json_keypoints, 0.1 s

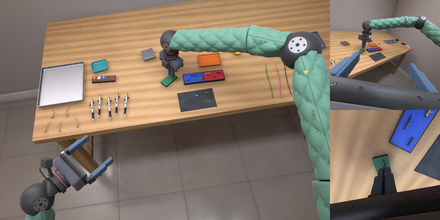R 930 -484 51, 0 5 -100, -100 6 0, 4. L 766 31 317, -1 -99 -14, -100 -1 9, 110. Camera 356 81 1089, 38 -33 -86, -74 -67 -7
{"right": {"points": [930.1, -490.7, 171.0, 941.9, -485.0, 51.2, 918.5, -483.5, 51.2]}, "left": {"points": [766.7, 149.9, 333.0, 701.1, 30.6, 322.4, 830.6, 31.3, 310.9]}}

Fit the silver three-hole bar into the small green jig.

{"right": {"points": [929.4, -490.8, 168.8, 942.2, -485.2, 49.0, 916.8, -483.6, 49.0]}, "left": {"points": [766.9, 150.0, 332.8, 701.4, 30.8, 322.2, 830.9, 31.5, 310.8]}}
